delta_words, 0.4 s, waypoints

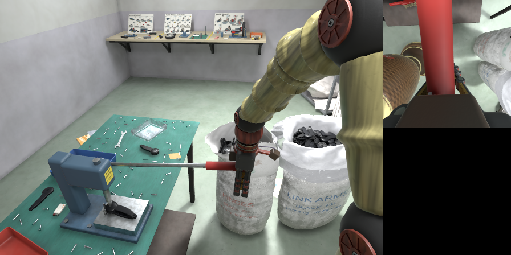R 140 601 575, -1 100 4, 23 -4 97, 18. Base. Camera 1532, -2 53 85, 100 4 0

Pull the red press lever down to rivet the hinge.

R down 4 away 3 tipaway 0 B499500500
